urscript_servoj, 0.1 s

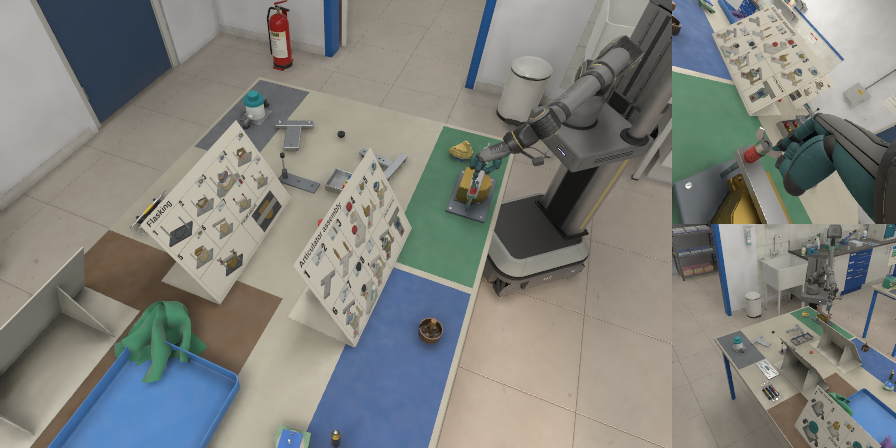R joints -55 42 -34 77 -21 35 62, 603 242 144, 17 -4 -98, 96 -23 18, 0, tips 18 37 68, 19 50 108, 5 37 63. Torso joints 516. Base. Camera 1254 1004 1032, -18 -61 -77, -96 29 -1
servoj([-0.9679, 0.7252, -0.5966, 1.3379, -0.3631, 0.6097, 1.0871])
rq_move(255)
set_thumb([0.018, 0.037, 0.068])
set_index([0.019, 0.050, 0.108])
set_middle([0.005, 0.037, 0.063])
set_torso([0.516])
set_base([0.000, 0.000, 0.0000])

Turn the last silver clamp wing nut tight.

servoj([-1.0050, 0.7120, -0.6046, 1.3628, -0.3722, 0.6098, 1.1096])
set_thumb([0.019, 0.037, 0.068])
set_index([0.017, 0.028, 0.099])
set_middle([0.005, 0.036, 0.063])
